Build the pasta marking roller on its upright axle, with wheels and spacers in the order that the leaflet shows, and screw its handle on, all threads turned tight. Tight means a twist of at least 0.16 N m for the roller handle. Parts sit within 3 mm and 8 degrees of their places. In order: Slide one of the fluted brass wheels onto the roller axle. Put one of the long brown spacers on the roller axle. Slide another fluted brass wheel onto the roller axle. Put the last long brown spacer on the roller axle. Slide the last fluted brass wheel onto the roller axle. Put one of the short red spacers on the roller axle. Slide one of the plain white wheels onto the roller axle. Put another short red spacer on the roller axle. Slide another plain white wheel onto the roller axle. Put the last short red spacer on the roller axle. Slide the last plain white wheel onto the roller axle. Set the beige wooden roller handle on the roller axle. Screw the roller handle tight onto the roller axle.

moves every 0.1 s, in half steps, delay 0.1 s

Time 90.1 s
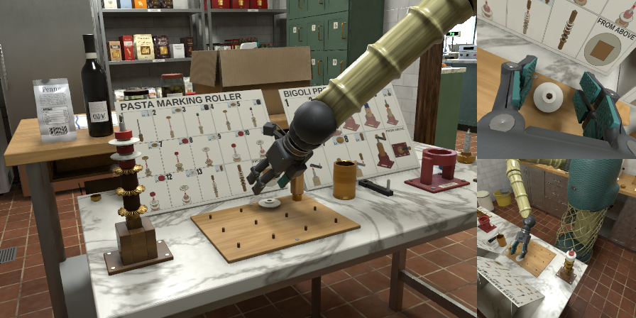C515 R513575476462571560585500553065e625456425

R500540500e495532506
R499534502
R499520497
R500506500
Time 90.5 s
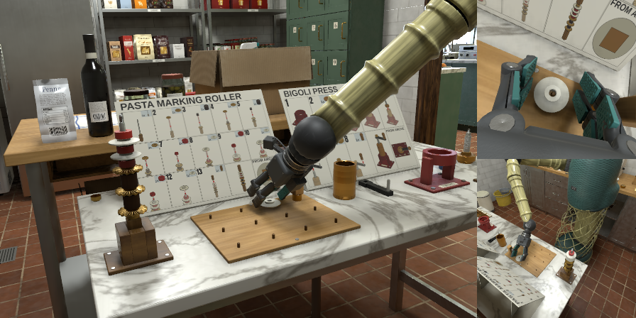C515 R513583476463571560585500553065e624462426

R500500500
hold
R500500500500500500480
hold
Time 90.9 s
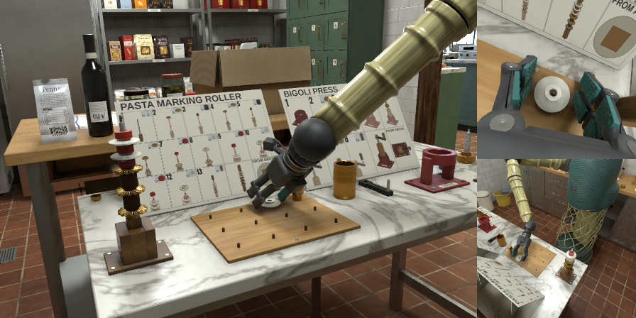C515 R513583476463571560585500553065e624463426

hold
hold
R498496499
R499480497
